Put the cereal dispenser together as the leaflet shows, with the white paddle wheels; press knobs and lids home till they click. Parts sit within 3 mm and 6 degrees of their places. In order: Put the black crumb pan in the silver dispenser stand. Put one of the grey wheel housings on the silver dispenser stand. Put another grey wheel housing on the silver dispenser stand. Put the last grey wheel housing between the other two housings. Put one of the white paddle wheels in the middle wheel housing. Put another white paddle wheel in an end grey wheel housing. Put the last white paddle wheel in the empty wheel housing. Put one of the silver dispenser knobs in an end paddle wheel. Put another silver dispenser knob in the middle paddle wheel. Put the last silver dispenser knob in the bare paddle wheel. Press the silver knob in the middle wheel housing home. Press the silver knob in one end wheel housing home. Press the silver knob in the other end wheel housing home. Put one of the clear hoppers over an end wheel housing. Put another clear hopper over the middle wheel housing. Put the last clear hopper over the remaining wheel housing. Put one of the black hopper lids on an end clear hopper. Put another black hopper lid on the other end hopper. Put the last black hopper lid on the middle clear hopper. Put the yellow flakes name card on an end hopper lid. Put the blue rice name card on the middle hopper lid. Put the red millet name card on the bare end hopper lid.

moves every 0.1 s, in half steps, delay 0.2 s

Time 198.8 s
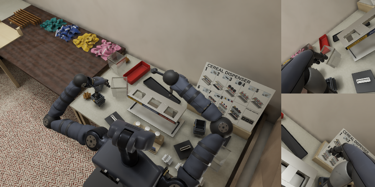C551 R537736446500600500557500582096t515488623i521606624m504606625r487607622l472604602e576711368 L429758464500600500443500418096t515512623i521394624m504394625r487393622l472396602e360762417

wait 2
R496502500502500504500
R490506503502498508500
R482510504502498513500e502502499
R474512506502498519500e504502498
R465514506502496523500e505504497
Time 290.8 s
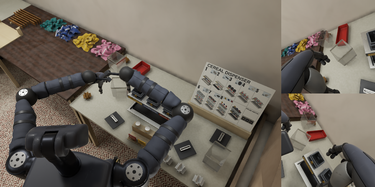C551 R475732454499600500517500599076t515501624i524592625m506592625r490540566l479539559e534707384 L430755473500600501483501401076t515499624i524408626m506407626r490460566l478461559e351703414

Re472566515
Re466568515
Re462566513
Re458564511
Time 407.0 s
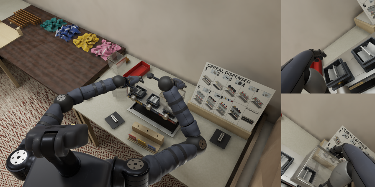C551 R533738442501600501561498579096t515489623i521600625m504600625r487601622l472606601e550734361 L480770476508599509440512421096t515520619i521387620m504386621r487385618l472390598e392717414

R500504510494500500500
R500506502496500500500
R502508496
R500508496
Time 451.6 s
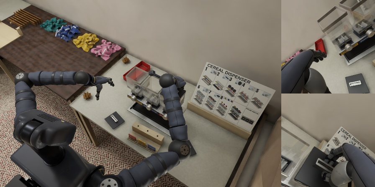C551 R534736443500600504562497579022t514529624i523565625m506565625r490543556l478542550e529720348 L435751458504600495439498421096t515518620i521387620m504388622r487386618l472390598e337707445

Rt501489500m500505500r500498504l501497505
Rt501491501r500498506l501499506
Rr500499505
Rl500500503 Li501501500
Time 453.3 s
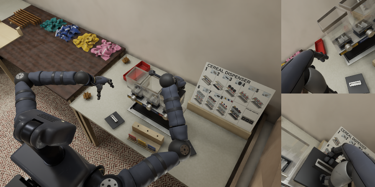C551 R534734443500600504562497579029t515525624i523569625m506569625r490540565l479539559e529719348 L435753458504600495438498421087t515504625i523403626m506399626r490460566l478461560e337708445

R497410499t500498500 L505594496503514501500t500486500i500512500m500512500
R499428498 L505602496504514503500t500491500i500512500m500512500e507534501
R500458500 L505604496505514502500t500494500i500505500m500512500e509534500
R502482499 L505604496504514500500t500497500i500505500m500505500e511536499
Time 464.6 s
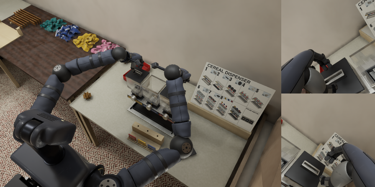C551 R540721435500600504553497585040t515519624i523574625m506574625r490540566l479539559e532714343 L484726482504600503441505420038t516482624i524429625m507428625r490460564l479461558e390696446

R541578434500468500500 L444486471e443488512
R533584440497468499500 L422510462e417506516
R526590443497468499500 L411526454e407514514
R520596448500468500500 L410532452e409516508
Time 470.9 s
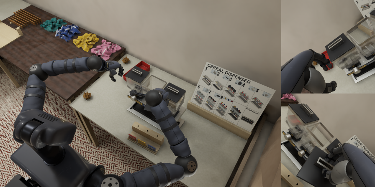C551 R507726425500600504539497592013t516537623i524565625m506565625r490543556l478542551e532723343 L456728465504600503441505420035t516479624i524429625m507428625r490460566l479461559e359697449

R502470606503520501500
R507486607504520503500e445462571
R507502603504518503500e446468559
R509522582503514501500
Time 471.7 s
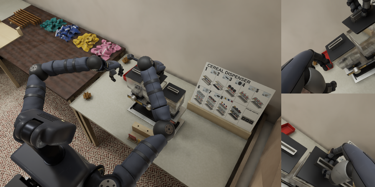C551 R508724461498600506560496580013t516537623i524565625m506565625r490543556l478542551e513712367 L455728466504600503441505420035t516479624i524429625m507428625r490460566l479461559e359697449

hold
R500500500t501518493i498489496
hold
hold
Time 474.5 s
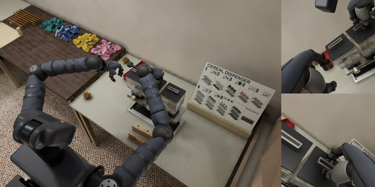C551 R508736461502600505559495581012t515538623i523565624m506565624r490543556l478542551e513719366 L455728465504600503441505420035t516479624i524429625m507428625r490460566l479461559e359697449

R501544502
R503548501
R503504505500500500500
R503504505496500502500
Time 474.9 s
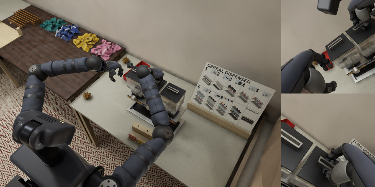C551 R507736460503600506559494581012t515539623i523566625m506566624r490543556l478542551e513719366 L455727464504600503441505420035t516479624i524429625m507428625r490460566l479461559e359697449

hold
hold
hold
hold
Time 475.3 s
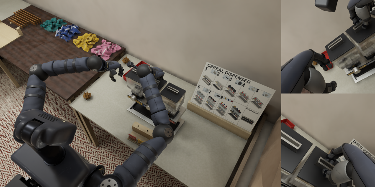C551 R508736461502600505559495581013t515537623i523565625m506565624r490543556l478542551e513719367 L456728465504600503441505420035t516479624i524429625m507428625r490460566l479461559e359697449

R500506500496500502500t502518493i499491497m500491497
Rt501508497i500496499m500496499
R500504500t500499500i500501500m500501500
Rt500498500i500502500m500502500
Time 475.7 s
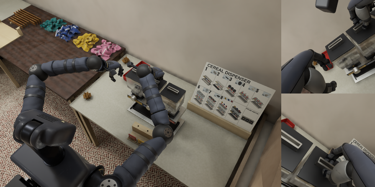C551 R508736461502600504559496581013t515537623i523565625m506565625r490543556l478542551e513718367 L456728465504600503441505420035t516479624i524429625m507428625r490460566l479461559e359697449

Rt500497500i500503500m500503500
Rt500496500i500504500m500503500
R500500500t500489500i500506500m500507500r500499502l500499501
Rt500486501i500503500m500504500r500498506l500499503
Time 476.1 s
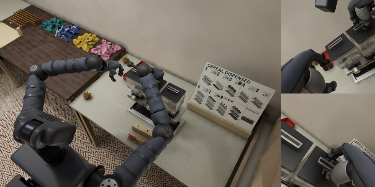C551 R508736461502600503559497581018t515535623i523568625m506568625r490543556l478542551e513718367 L456728465504600503441505420035t516479624i524429625m507428625r490460566l479461559e359697449

Rt500486501m500501501r500499504l500499503
R500488500t500489501r500497504l501498506 L503508492t499496500i500504500m500504500
R500468500t501492500i501499500r500498504 L510522480
R501448497t501500500l501499504 L520542464
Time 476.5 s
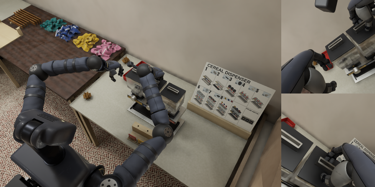C551 R508735461502600503559497581037t515520624i523572625m506572625r490541561l478540555e513718367 L456728465504600503441505420033t515478624i524430625m507429625r490460566l479461559e359697449

R502434490t500504500 L528560447498498501500t500497500i500502500m500502500
R506440471t500505500r500500502l500500501 L533572435499496503500t501487497i499507498m499506498r500500498l500499498
R510460446 L536578432t500498500i500502500m500502500r500500501l501500500
R517484421r500501501 L537580429t500503501i500498501m500499501r500500501e555530500
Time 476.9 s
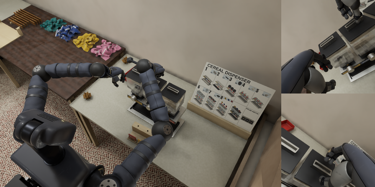C551 R508724459502600503559497581036t515520624i524571625m506571626r490539564l479539559e513712367 L460738456504600502441504419026t515474624i523433625m507433625r490460566l479461559e366702450

R522504403r500501501 L539580428498498501500i501496501l500500501e561530497
R523516391 L539580428t500503501e566532495
R521524388e558538417 L537580429498498501500m500499500
R522526389e554532410 L533580431499498503500
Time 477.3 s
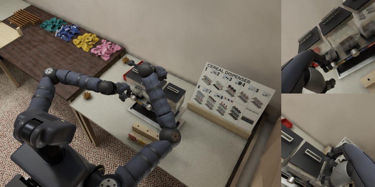C551 R512722439502600504559496581035t515522624i524571625m506571626r490540566l479539559e525717354 L469758439502600502443503418025t515474624i524433625m506433626r490460566l478461559e378708450

R521526390e551518402 L534578433
R521528390e547508395 L536582432500498500500
R520528393e538508395 L534582433500496500500
R518524407 L532584433
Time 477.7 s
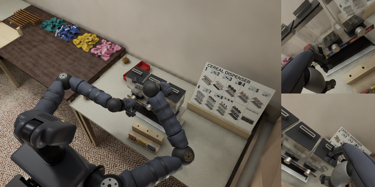C551 R517728415502600504559496581035t515522624i524571625m506571626r490540566l479539559e536722333 L477775425501600501444502417026t515474625i524433625m506432625r490460566l478461559e393718446

R514518431 L532586438498498501500
R507512459 L528590447
R501506484 L522594458500498500500e539554461
L513586472e526544467
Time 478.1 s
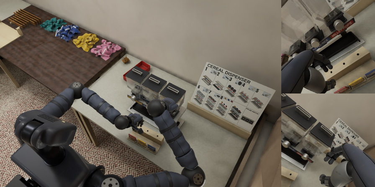C551 R520732400502600504559496581035t515522624i524571625m506571626r490540566l479539559e540724318 L484794411500600500445500416026t515474625i524433625m506432625r490460566l478461559e405731438

L505566487500500500500
R500500500 L499542498
L500518500
hold
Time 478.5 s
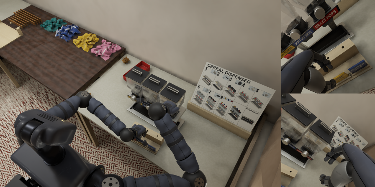C551 R520732400502600503559496581035t515522624i524571625m506571626r490540566l479539559e540724317 L485808408500600500446500416026t515474625i524433625m506432625r490460566l478461559e409738433

hold
hold
L499510503t500494500i500505500m500505500
L497522504
L496530502498500501500t500494500i500505500m500506500
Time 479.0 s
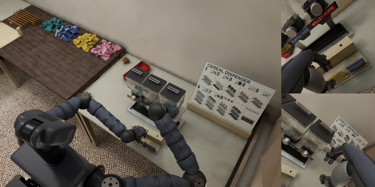C551 R520732400502600503559497581035t515522624i524571625m506571626r490540566l479539559e540724317 L486810408500600500446501416024t515473625i524434625m506433626r490460566l478461559e409739432

L498532501t500495500i500505500m500506500
L500530500t500495500i500505500m500506500
L500528500t500495500i500506500m500506500
L500516500t500495500i500506500m500506500e503504496
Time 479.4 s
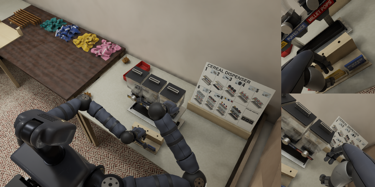C551 R520732400502600503559497581035t515522624i524571625m506571626r490540566l479539559e540724317 L485816408500600500446500416011t515466625i524440626m506440626r490460566l478461559e408743431

Lt500495500i500506500m500506500e504496500
L500500500t500498499i499502499m500501499
Lt501491496i499503498m499503497r500500499l501500499
Lt502484494i498505497m499506496r500500497l501500497
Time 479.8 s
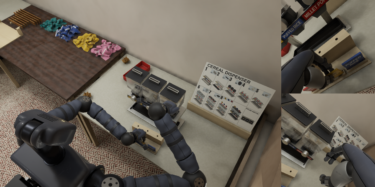C551 R520732400502600503559497581035t515522624i524571625m506571626r490540566l479539559e540724317 L485818408500600500446500416002t515463625i524446626m507446626r490460566l478461559e409743431

Lt502482493i498507497m499508496
Li498508497r500500497l501500497
Lt502484494r500500497l501500498
Ll501500498
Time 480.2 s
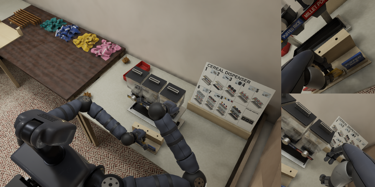C551 R520732400502600503559497581035t515522624i524571625m506571626r490540566l479539559e540724317 L485819408500600500446500416000t515461624i523445625m506445625r490460563l479461557e409743431

Lr500500497l500500498
hold
Lr500499497l500500498
L500496500
L500480500
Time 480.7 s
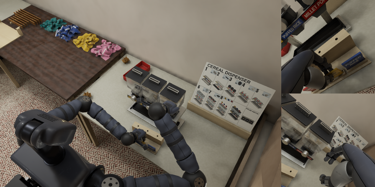C551 R520732400502600503559497581035t515522624i524571625m506571626r490540566l479539559e540724317 L485819408500600500446500416000t515461624i524446625m506445625r490460559l479461553e409743431

L500458500r500499498l500499499
L499430507
L498408514e493448528
L498400528500502500500t501484494r499499499l500499499e489438532
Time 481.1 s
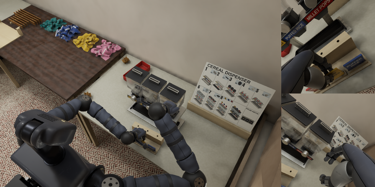C551 R520732400502600503559497581035t515522624i524571625m506571626r490540566l479539559e540724317 L485810409500600500446500416000t515461624i524445625m506446625r490459557l479460552e408740433

L496400538e479436535
L495400545498502501500
L495400549498502501500
L495404554498502501500
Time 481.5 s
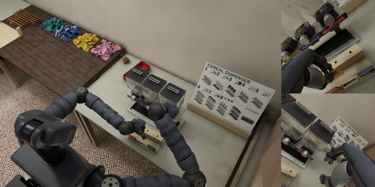C551 R520732400502600503559497581035t515522624i524571625m506571626r490540566l479539559e540724317 L485788416500600499445500417000t515461624i524446625m506446625r490458556l478459551e404726440

L493404554498502501500e468442522
L491406555498502501500e467438520
L492406557
L492408557498502501500
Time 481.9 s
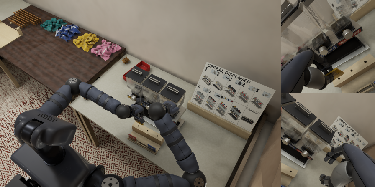C551 R520732400502600503559497581035t515522624i524571625m506571626r490540566l479539559e540724317 L483770426500600498444498417000t515461624i524446625m506446625r490458556l478459551e397714445

L493406559
L494408561500502500500
L495410563500504500500e479452503
L495412564
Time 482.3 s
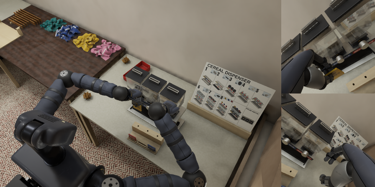C551 R520732400502600503559497581035t515522624i524571625m506571626r490540566l479539559e540725318 L482748440500600497442498418000t515461624i524446625m506446625r490458556l478459551e390705447

L496412566500502500500
L500418569498502501500
L502418574
L506424577500502500500
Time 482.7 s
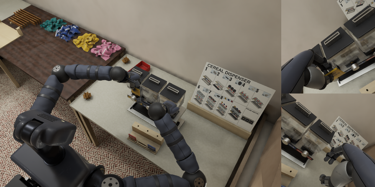C551 R520732400502600503559497581035t515522624i524571625m506571626r490540566l479539559e540724317 L481731452499600497441497419000t515461624i524446625m506446625r490458556l478459551e388696447

L508432581
L509444580500502500500
L510462573e526478485
L509490556502502499500
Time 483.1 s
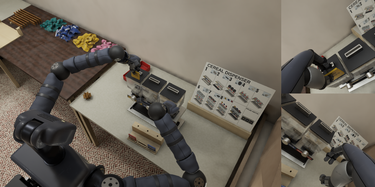C551 R520732400502600503559497581035t515522624i524571625m506571626r490540566l479539559e540724317 L482715469499600496440496420000t515461624i524446625m506446625r490458556l478459551e392690445

L505518538
L502536519
L499542507
L498528501
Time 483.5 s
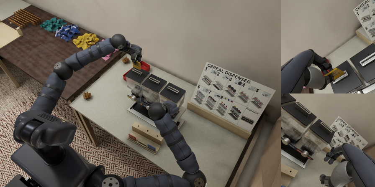C551 R520732400502600503559497581035t515522624i524571625m506571626r490540566l479539559e540724317 L484715480499600496439496421000t515461624i524446625m506446625r490458556l478459551e395691444

hold
hold
hold
hold
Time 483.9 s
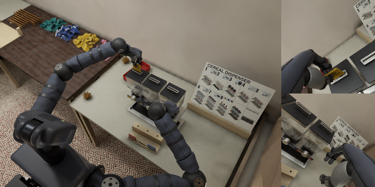C551 R520732400502600503559497581035t515522624i524571625m506571626r490540566l479539559e540724317 L484720480499600497439497421000t515461624i524446625m506446625r490458556l478459551e394693445

L500500500
L500502500502500499500
L499504498
L499504498504500498500
L500502500503500496500
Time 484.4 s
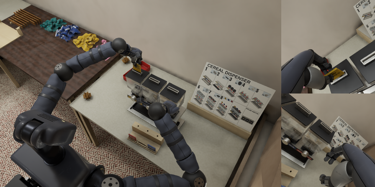C551 R520732400502600503559497581035t515522624i524571625m506571626r490540566l479539559e540724317 L484720480499600497439497421000t515461624i524446625m506446625r490458556l478459551e393693445

L500504500503500496500
L498506501
L499506498502500499500
L499508498
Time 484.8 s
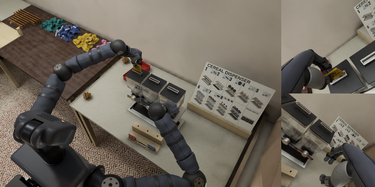C551 R520732400502600503559497581035t515522624i524571625m506571626r490540566l479539559e540724317 L484721480501600499439500421000t515461624i524446625m506446625r490458556l478459551e392694445

L500510500
L500510500
L500510500
L500510500
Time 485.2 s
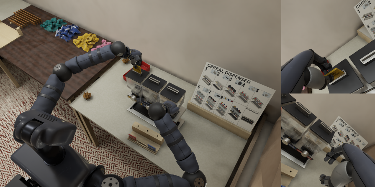C551 R520732400502600503559497581035t515522624i524571625m506571626r490540566l479539559e540724317 L484723480501600500439501421000t515461624i524446625m506446625r490458556l478459551e391695446

L500512500
L500512500
hold
hold
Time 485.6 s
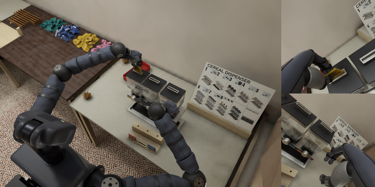C551 R520732400502600503559497581035t515522624i524571625m506571626r490540566l479539559e540724317 L484725480501600500439501421000t514461624i524446625m506446625r490458556l478459551e391697446

hold
L499500498t501489496i499506498m500506497r500499500
L500502500t500496499i500502499m500502499
L500500500t500501500i500499500m500499500r500501500
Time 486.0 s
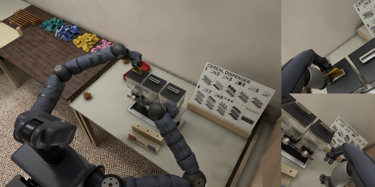C551 R520732400502600503559497581035t515522624i524571625m506571626r490540566l479539559e540724317 L484725480501600500439501421000t514461624i524445625m506446625r490458556l478459551e391697446

L500498500t500502500i500498500m500498500r500501500
Lt500503500i500497500m500497500
Lt500504500i500496500m500496500
Lt500507500i500493500m500492500r500500503l500500503
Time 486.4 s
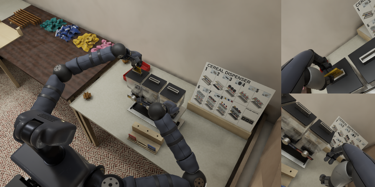C551 R520732400502600503559497581035t515522624i524571625m506571626r490540566l479539559e540724317 L484725480501600500439501421006t514464624i524443625m506443625r490458556l478459551e391697446

Li500494500r500501504l500501503
Lr500501507l501502506
Lt501502500l500500503
R497510499i500499500m500499499 L500488500r500500504l500500503
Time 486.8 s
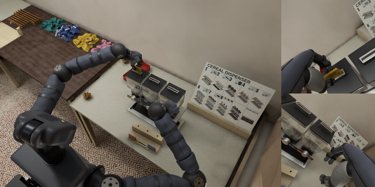C551 R520732400502600503559497581035t515522624i524571625m506571626r490540566l479539559e540724317 L484725480501600500439501421019t514470624i524436625m506436625r490459562l478461556e391697446

R490528498t501513498i499493499m500493498r500500499l500500499 L500468500r500500502l500500502
R483552497498498501500t500503500i500497500m500496500r499500500l500500501 L497438499r500500502e505464491
R477578498t500511498i499494499m500495499r500500499l500501500 L494412496e509452487
R471594496498498501500t502525491i498486496m499488495r500500497l501501498 L479400493l501500501e498448487
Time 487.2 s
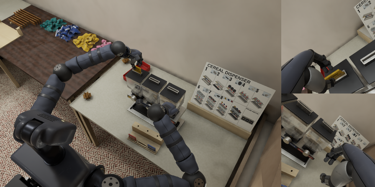C551 R518738399501600503559497581023t516529623i524567625m506567624r490540566l479539559e540727316 L484718481501600500439501421020t515471624i524436625m506435625r490459565l478460558e392693445

R467602496498498501500t500503500i500498500m500498500r501500500l501500500 L455404490
R466604499500496500500t499489503i501506501m500505502r500500501 L434412492
R466604499500496500500 L423422488
R468604498498498501500 L428436488l500501501
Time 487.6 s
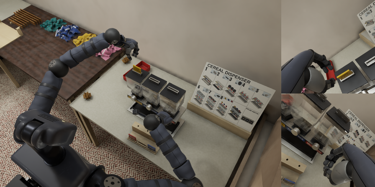C551 R511762399501600502557498582018t516532623i523565625m506565625r490540565l479539559e537737312 L473696478501600500439501421020t515471624i524436625m506435625r490459566l479460559e387683444

R468604498498498501500 L446452488
R472606498498498501500e481540489 L468472493
R474606497498498501500e481538487 L489488496
R477604498e479538488 L499498498
